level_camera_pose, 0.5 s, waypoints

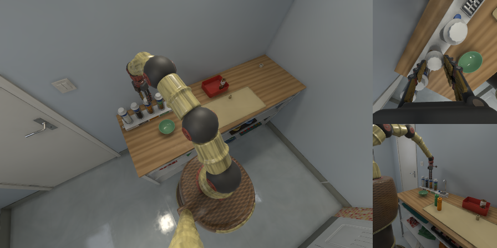R -302 831 661, 0 100 0, 91 0 -41, 52. Base. Camera 1055, 0 88 47, 100 0 0
R425708415500600500591500459052 B500500500

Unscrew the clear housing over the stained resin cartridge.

R424708415500600500504500400052
